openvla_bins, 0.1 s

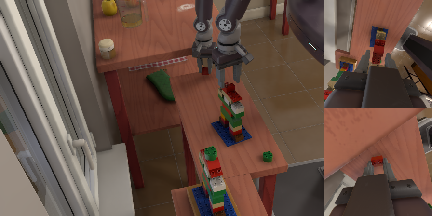R 183 -163 1614, 11 75 65, 96 7 -25, 30. L 218 -89 1245, 12 75 65, 93 -32 19, 45. Base. Camera 1759, -12 -75 -65

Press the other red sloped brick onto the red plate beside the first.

130 121 111 127 121 121 1 133 137 115 128 130 130 122 128 128 128
